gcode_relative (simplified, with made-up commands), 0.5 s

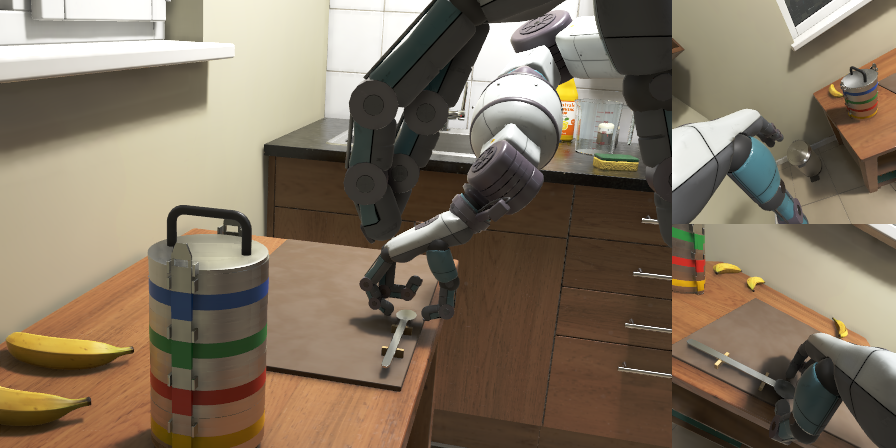R 546 -203 18, 3 12 -99, 99 -15 1, 24, tips 24 28 133, 25 89 135, 8 54 93. L 502 499 364, 0 0 -100, -100 0 0, 119, tips 22 14 152, 30 -130 154, 6 -130 154. Base. Camera 564 862 447, 9 -96 -26, -99 -10 5

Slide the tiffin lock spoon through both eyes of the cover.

T1 G91 G1 X-0.4 Y-0.3 Z-1.7 A0.0 B0.0 C0.0 S14.6
T1 M100 (thumb) 0.0 5.1 0.0
T1 M100 (index) 1.2 -7.5 -0.5
